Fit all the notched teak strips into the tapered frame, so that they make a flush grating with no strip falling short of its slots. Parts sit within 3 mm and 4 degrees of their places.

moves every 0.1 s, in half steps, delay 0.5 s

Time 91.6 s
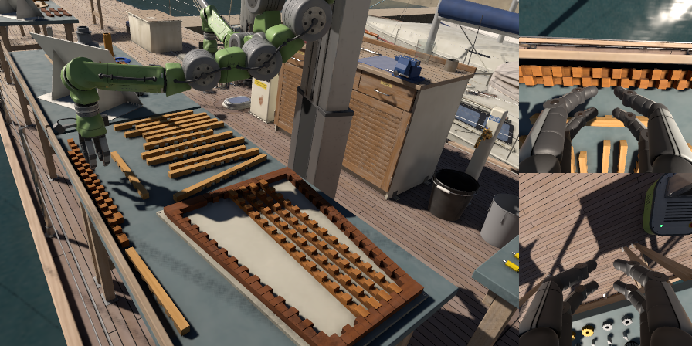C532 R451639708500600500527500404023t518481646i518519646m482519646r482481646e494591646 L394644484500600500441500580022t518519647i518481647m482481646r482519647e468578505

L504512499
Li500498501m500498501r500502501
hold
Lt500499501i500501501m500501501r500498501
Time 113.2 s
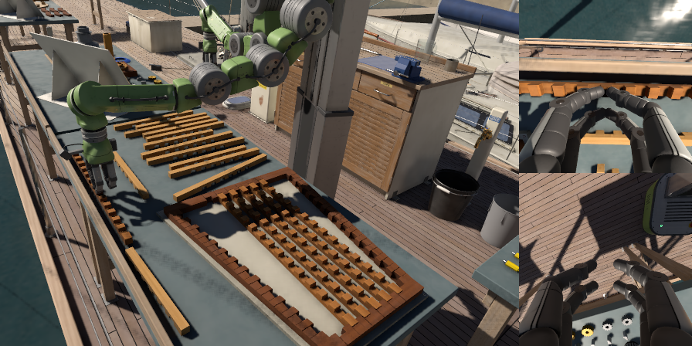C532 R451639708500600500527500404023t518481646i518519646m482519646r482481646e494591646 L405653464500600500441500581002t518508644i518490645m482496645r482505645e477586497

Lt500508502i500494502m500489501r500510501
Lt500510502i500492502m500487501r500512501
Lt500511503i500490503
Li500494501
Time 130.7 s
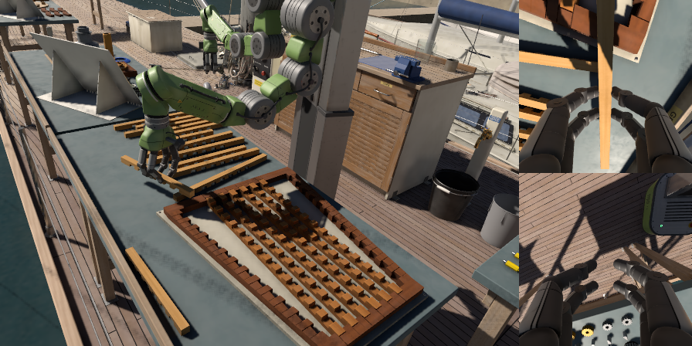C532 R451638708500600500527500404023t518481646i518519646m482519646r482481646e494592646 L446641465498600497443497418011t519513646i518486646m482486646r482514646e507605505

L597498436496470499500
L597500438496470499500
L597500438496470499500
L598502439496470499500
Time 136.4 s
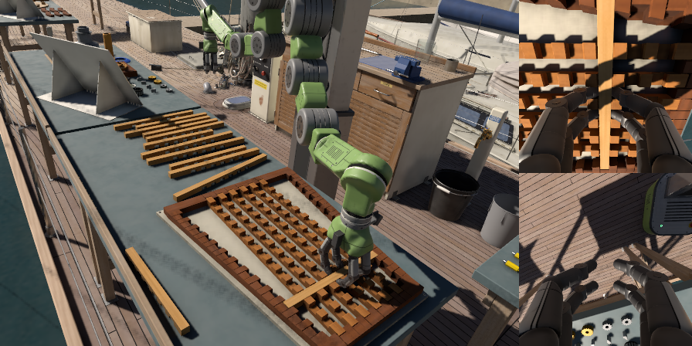C532 R451639708500600500527500404023t518481646i518519646m482519646r482481646e494592646 L558653395500600500557500418015t519515646i518484646m482484646r482515646e547600470

L405486563i500499500m500498500r500501500
L403490562i500499500r500501500
L405494563t500501500r500501500
L406494561i500499500
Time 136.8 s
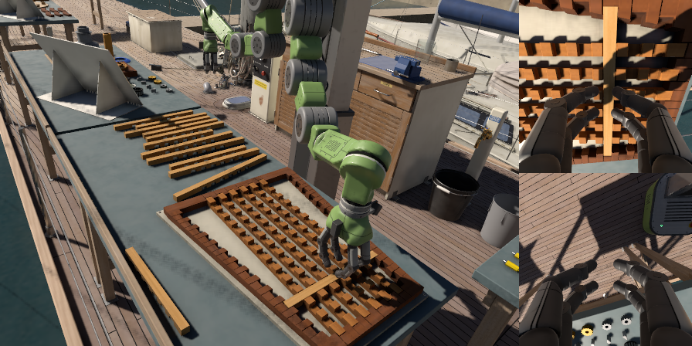C532 R452638708500600500527500404023t518481646i518519646m482519646r482481646e494592646 L555646397500600500557500418018t519517646i518483646m482483646r482517646e546599472

L405494563
L403496562
L405498563
L405498563
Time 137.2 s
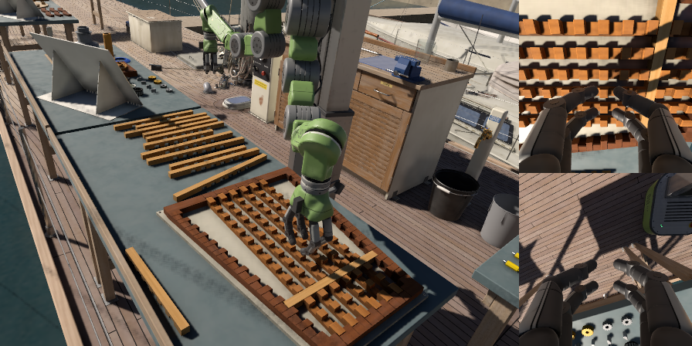C532 R451639708500600500527500404023t518481646i518519646m482519646r482481646e494592646 L536643409500600499557499418021t519519646i518481646m482481647r482518646e538604483

L407496563
L409496566
L411498566
L411498566
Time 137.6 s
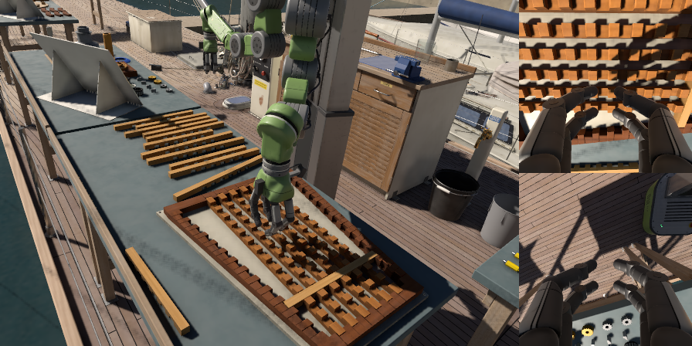C532 R451639708500600500527500404023t518481646i518519646m482519646r482481646e494592646 L519642420500600499557499418023t519519646i518481646m482481647r482519646e532606493

L411498566
L413498571
L417498574
L424498578
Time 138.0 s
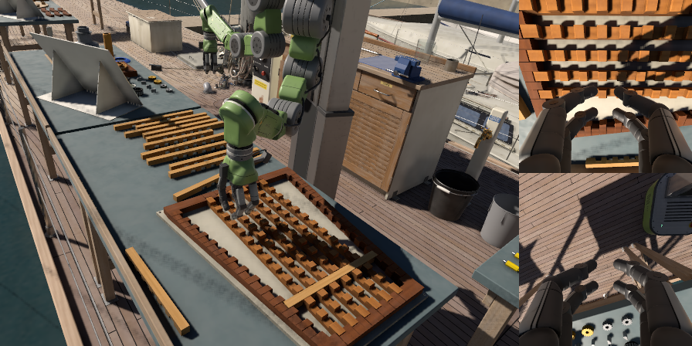C532 R451639708500600500527500404023t518481646i518519646m482519646r482481646e494592646 L496641435500600499557499418023t519519646i518481646m482481647r482519646e527607500

L428500584
L433500589
L439500591
L444498594
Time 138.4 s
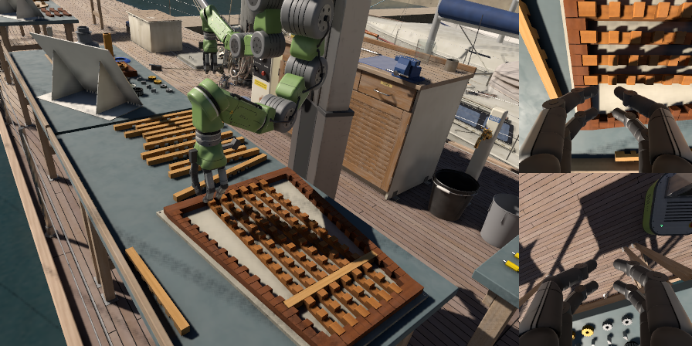C532 R451639708500600500527500404023t518481646i518519646m482519646r482481646e494592646 L479641448500600499557499418023t519519646i518481646m482481647r482519646e523606505

L449500598
L455500601
L460500603
L468500605
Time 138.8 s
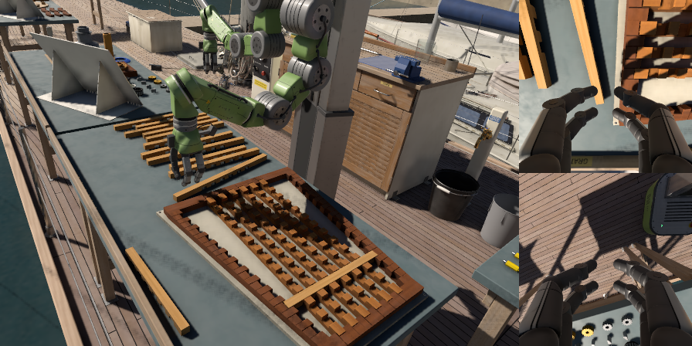C532 R451639708500600500527500404023t518481646i518519646m482519646r482481646e494592646 L461641467500600499557499418023t519519646i518481646m482481647r482519646e519606510

L476500607
L483502610
L491502612
L500504610
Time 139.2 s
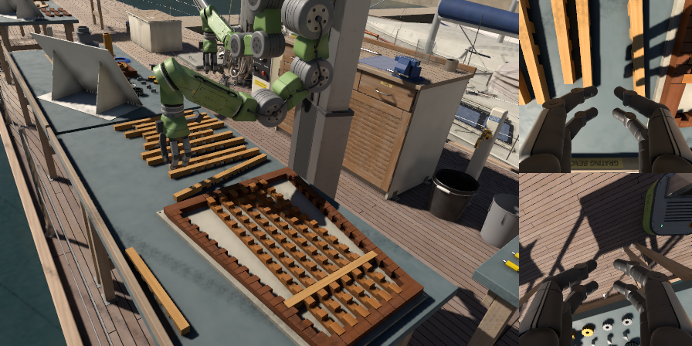C532 R451639708500600500527500404023t518481646i518519646m482519646r482481646e494592646 L450641488500600499557499418023t519519646i518481646m482481647r482519646e516607515

L506504610
L515506608
L523506608
L530506606
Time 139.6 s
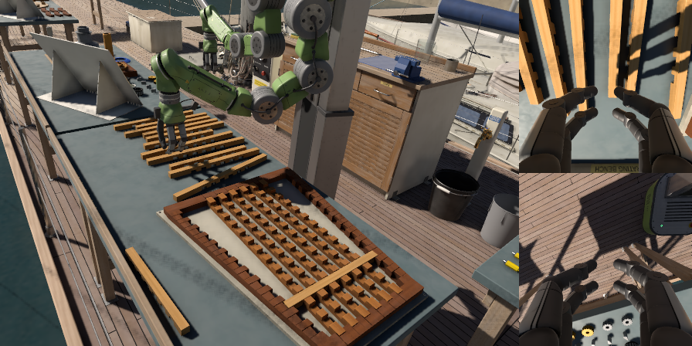C532 R451639708500600500527500404023t518481646i518519646m482519646r482481646e494592646 L444641511500600499557499418023t519519646i518481646m482481647r482519646e515607521

L531506602
L526506584
L520504562
L512500532
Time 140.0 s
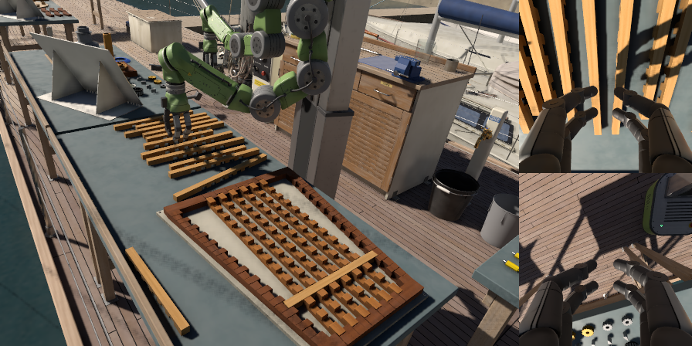C532 R451639708500600500527500404023t518481646i518519646m482519646r482481646e494592646 L444642534500600499557499418023t519519646i518481646m482481647r482519646e516608527

hold
hold
hold
hold
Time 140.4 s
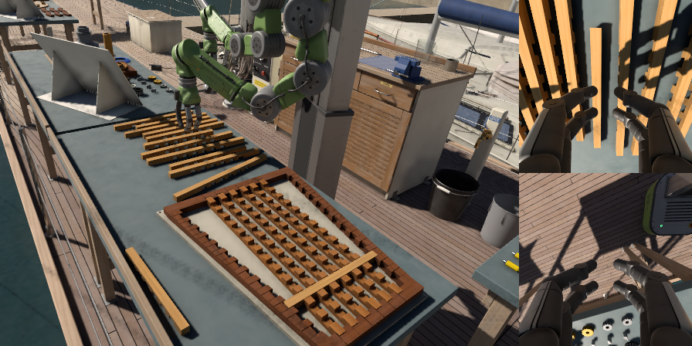C532 R451639709500600500527500404023t518481646i518519646m482519646r482481646e494592646 L450644556500600499557499418023t519519646i518481646m482481647r482519646e518610532

hold
hold
hold
L503498497
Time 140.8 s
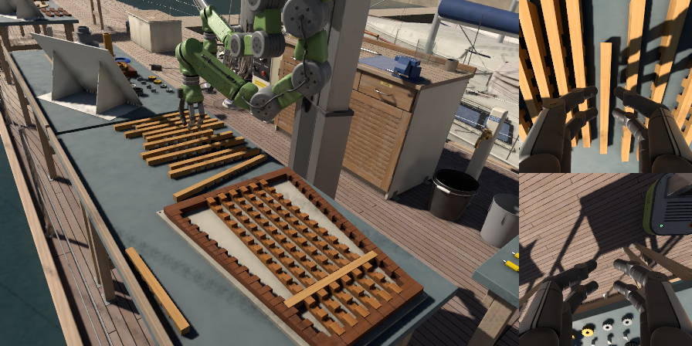C532 R451639708500600500527500404023t518481646i518519646m482519646r482481646e494592646 L451644560500600500557500418023t519519646i518481646m482481647r482519646e518610533

hold
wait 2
L487506488
L469514477e480498498
L453520468e470492498
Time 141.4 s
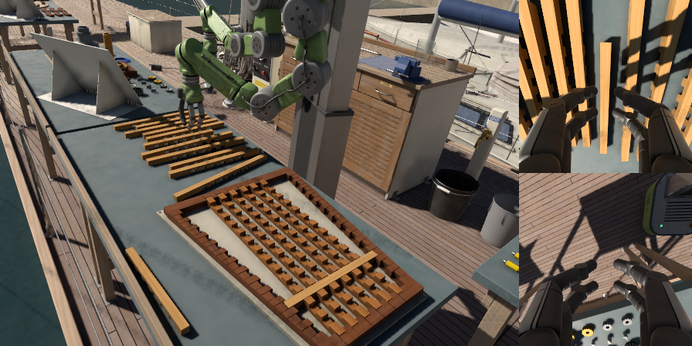C532 R451639709500600500527500404023t518481646i518519646m482519646r482481646e494592646 L451644560500600500557500418023t519519646i518481646m482481647r482519646e518610533

L448524464e466494497
L455528467e472502496
L468530474
L483528487
L495524495t500498500i500502500m500503500r500498500
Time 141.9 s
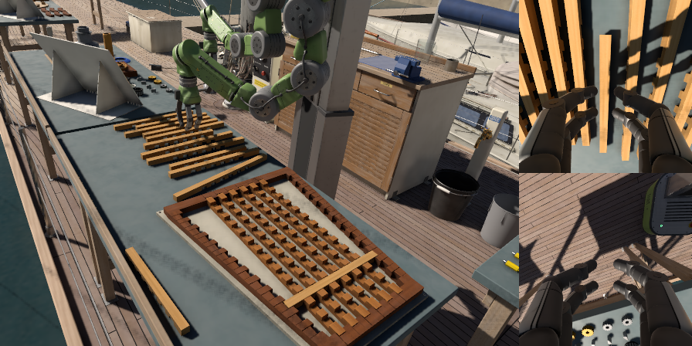C532 R451639708500600500527500404023t518481646i518519646m482519646r482481646e494592646 L448646557500600500557500418023t519519646i518481646m482481647r482519646e516610532

L502514499t500496500i500504500m500505500r500496500
L504506499i500504500
Lt500496500i500504500m500505500r500496500
Lt500501500i500504500m500501500r500501500
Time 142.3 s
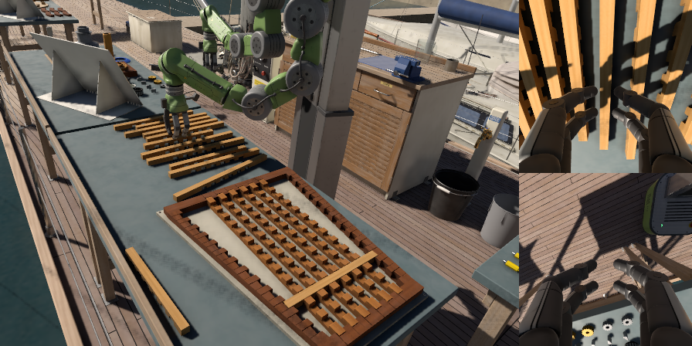C532 R451639708500600500527500404023t518481646i518519646m482519646r482481646e494592646 L439652551501600500557500418023t519519646i518481646m482481647r482519646e510610532

Lt500496498i500507497m500508497r500492497
L502498499t500485494i500522490m500523489r500477490
L502488499t500475488i500533481m500535480r500465480
L502474499t500473486i500535479m500537477r500463478
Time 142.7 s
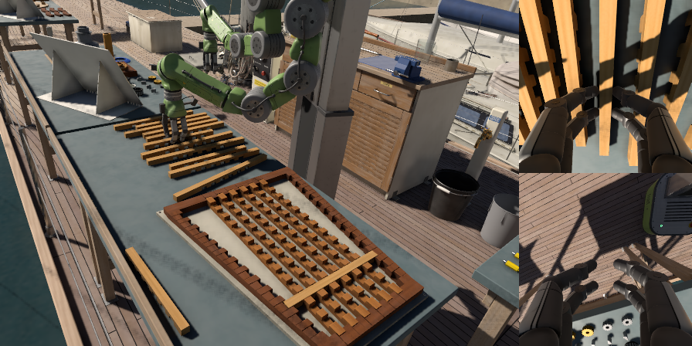C532 R451639709500600500527500404023t518481646i518519646m482519646r482481646e494592646 L438655551500600500557500418017t519516646i518483646m482484647r482516646e510611532

L502462499t500475486
L502456499i500535478
L502460499
L501470498
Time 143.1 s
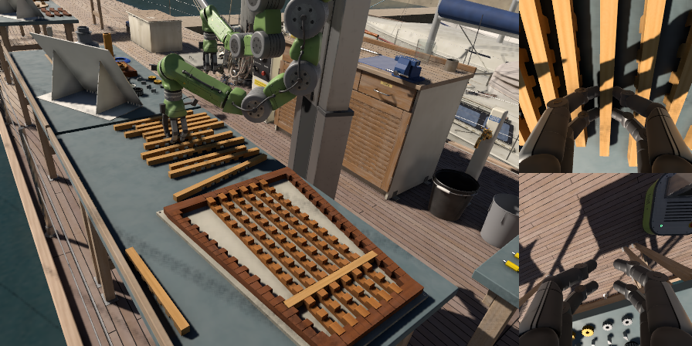C532 R451639708500600500527500404023t518481646i518519646m482519646r482481646e494592646 L438655551500600500557500418013t519515646i518486646m482486646r482515646e510611532

L501482498
hold
hold
hold
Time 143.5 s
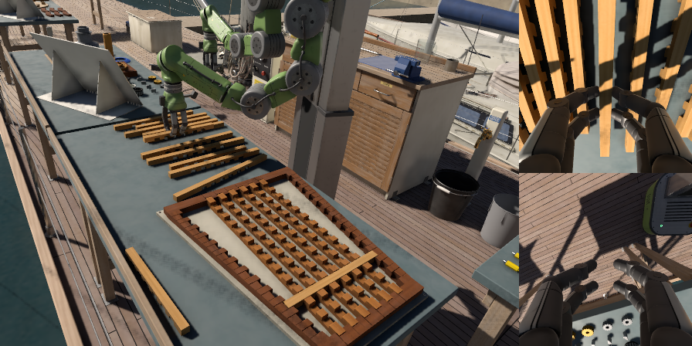C532 R451639708500600500527500404023t518481646i518519646m482519646r482481646e494592646 L438647551499600500557500418011t519514645i518486646m482487646r482514646e510608532

L505496474
L508494444
L512494414499500498500
L515492396
L515492388
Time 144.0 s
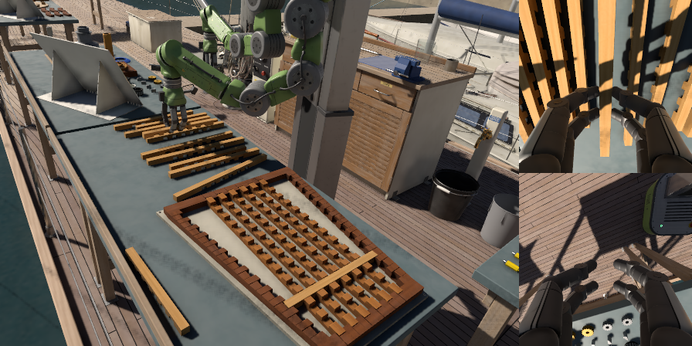C532 R451639708500600500527500404023t518481646i518519646m482519646r482481646e494592646 L438645551500600500557500418011t519514645i518486646m482487646r482514646e509606532

L518492387498500499500
L520492387496498499500
L521492388
L525494389496500499500
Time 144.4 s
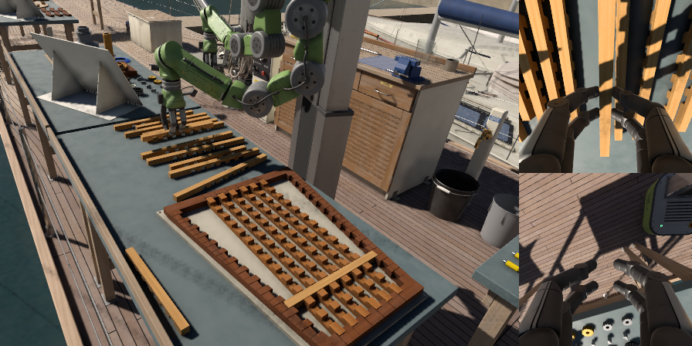C532 R451639709500600500527500404023t518481646i518519646m482519646r482481646e494592646 L439644543500600500557500418011t519514645i518486646m482487646r482514646e511606529

L529496390
L534498389496500499500
L539498391
L545496394496500499500
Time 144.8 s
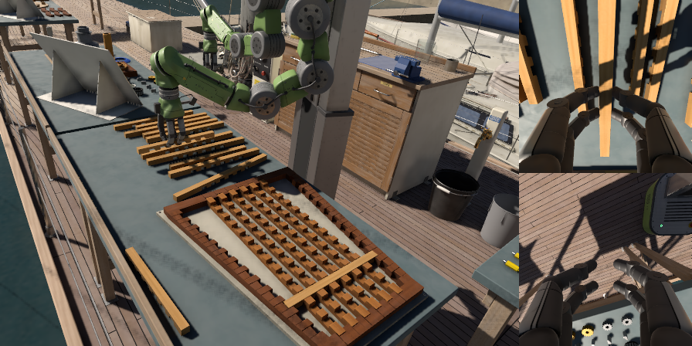C532 R451639708500600500527500404023t518481646i518519646m482519646r482481646e494592646 L442642517501600499557499418011t519513645i518486646m482487646r482514646e514604522

L550498396496500499500
L557498400496500499500
L563498403497500497500
L568498407
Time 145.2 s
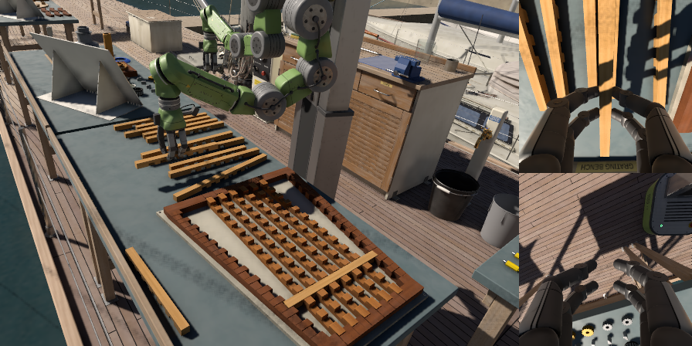C532 R451639708500600500527500404023t518481646i518519646m482519646r482481646e494592646 L448641494502600498557497418011t519513645i518486646m482487646r482514646e517603517

L571500410496500499500
L576500415496500499500
L580500417
L583500422496500499500
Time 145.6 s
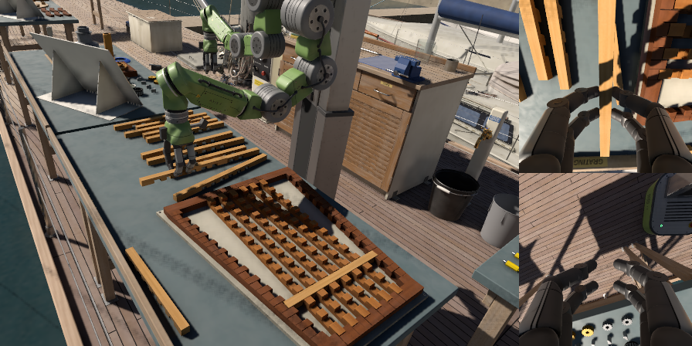C532 R451639708500600500527500404023t518481646i518519646m482519646r482481646e494592646 L458641472502600497557496418011t519513645i518486646m482487646r482514646e519602512

L584500422494498498500
L586500425
L587500427497500497500
L589502428
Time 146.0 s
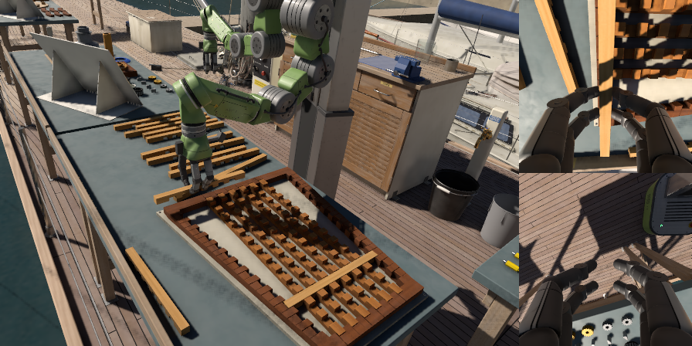C532 R451639708500600500527500404023t518481646i518519646m482519646r482481646e494592646 L472641454503600495557494418011t519513645i518486646m482487646r482514646e523601508

L587502427497500497500
L590502426
L587502427
L589502428496500499500
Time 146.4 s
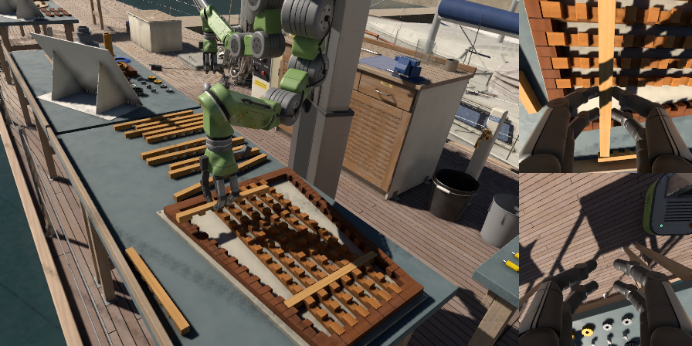C532 R451639708500600500527500404023t518481646i518519646m482519646r482481646e494592646 L490641437503600493558493419011t519513645i518486646m482487646r482514646e526601504

L587502427
L587504427497500497500
L587504427
L587506427496500499500
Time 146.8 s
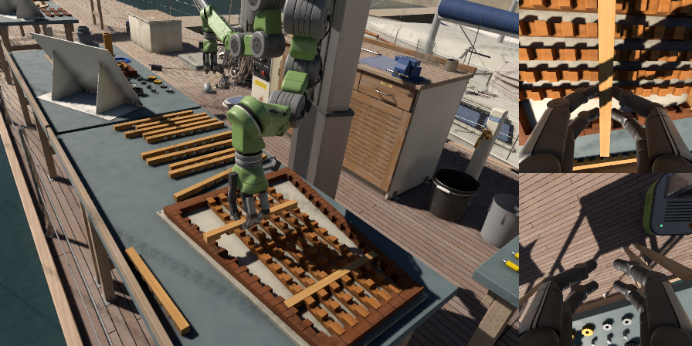C532 R451639708500600500527500404023t518481646i518519646m482519646r482481646e494592646 L505642424505600492557491419011t519513645i518486646m482487646r482514646e529600497

L587506427496498499500
L587508429496498499500
L584506430496500499500
L568506442496500499500
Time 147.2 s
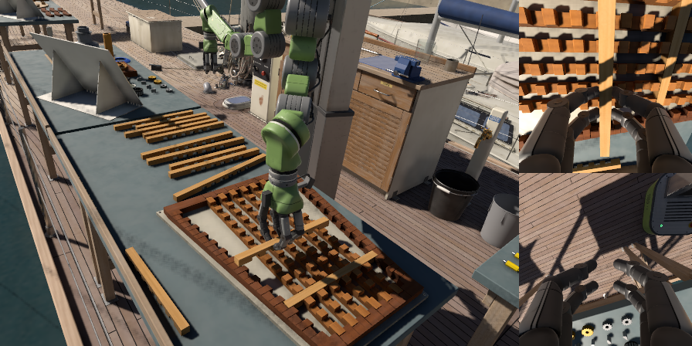C532 R451639708500600500527500404023t518481646i518519646m482519646r482481646e494592646 L524643408505599491557490419011t519513645i518486646m482487646r482514646e533598486

L549502458
L525500478496500499500
L508498494
hold
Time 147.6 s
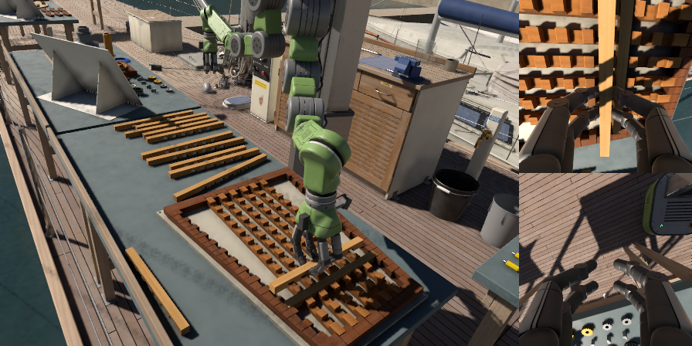C532 R451639708500600500527500404023t518481646i518519646m482519646r482481646e494592646 L544645391506599490558488419011t519513645i518486646m482487646r482514646e540594474

hold
hold
hold
hold
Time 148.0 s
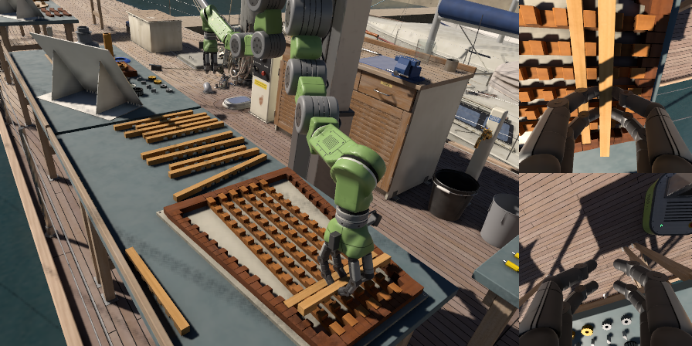C532 R452638708500600500527500404023t518481646i518519646m482519646r482481646e494592646 L556646382506599489558487419011t519513645i518486646m482487646r482514646e545590465

L499500502
hold
hold
hold
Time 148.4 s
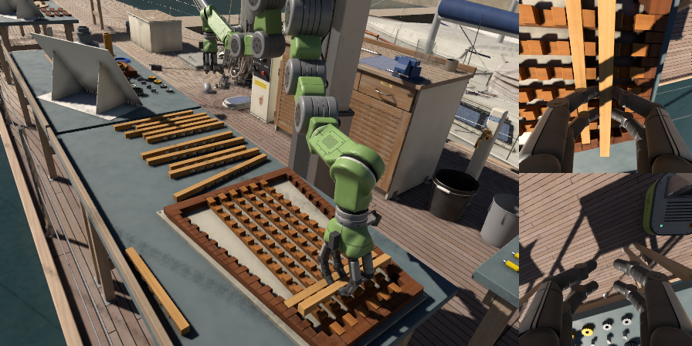C532 R451639708500600500527500404023t518481646i518519646m482519646r482481646e494592646 L556646382507599488558486419011t519513645i518486646m482487646r482514646e544590466

L499500502
L499504502
L501508502
L501510502
L503510503
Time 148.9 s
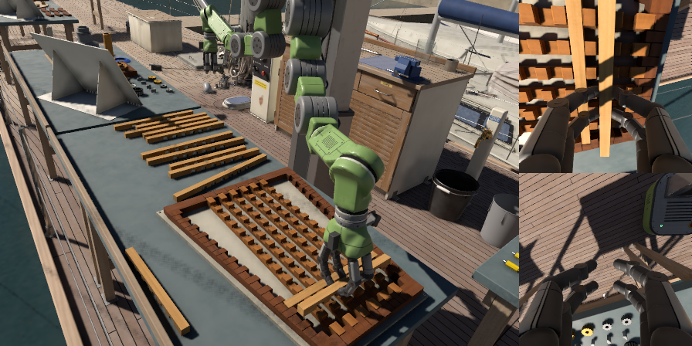C532 R451639708500600500527500404023t518481646i518519646m482519646r482481646e494592646 L555646382507599488558486419011t519513645i518486646m482487646r482514646e544590466

L505506505501500498500
L509502507
L505502505503500497500
L501504504
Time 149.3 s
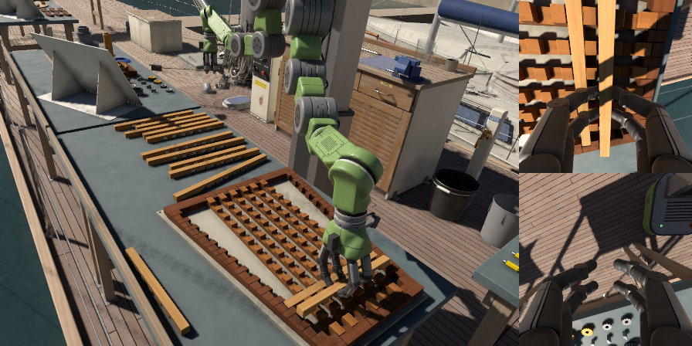C532 R451639708500600500527500404023t518481646i518519646m482519646r482481646e494592646 L555647382507599488558486419011t519513645i518486646m482487646r482514646e544591466

L499506504504500499500
L501504504505500504500
L502504501509500507500
L502508499512500510500
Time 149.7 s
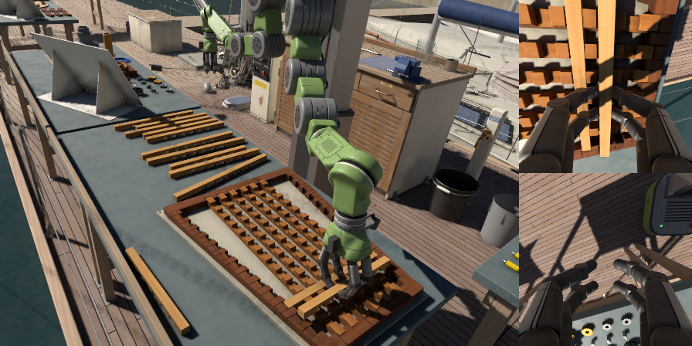C532 R451639708500600500527500404023t518481646i518519646m482519646r482481646e494592646 L556649383508599488557486419011t519513645i518486646m482487646r482514646e544591466

L502510499514500510500
L502508499512500510500
hold
hold
